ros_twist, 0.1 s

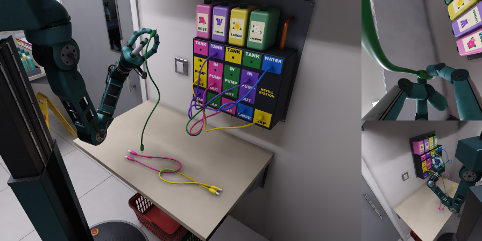R 380 121 1459, 71 -6 71, 22 97 -14, 23, tips 0 29 106, 15 9 151, -10 6 148. Base. Camera 338 -815 1713, 12 82 -56, 99 -16 -2

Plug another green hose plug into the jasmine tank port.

twist: {linear: {x: 0.000, y: 0.000, z: 0.000}, angular: {x: 0.00, y: 0.00, z: 0.00}}
gripper: {position: 0.008}
thumb: {thumb_x: 0.000, thumb_y: 0.000, thumb_z: 0.000}
index: {index_x: 0.000, index_y: 0.000, index_z: 0.000}
middle: {middle_x: 0.000, middle_y: 0.000, middle_z: 0.000}
cmd_vel: {linear: {x: 0.000, y: 0.000}, angular: {z: 0.00}}
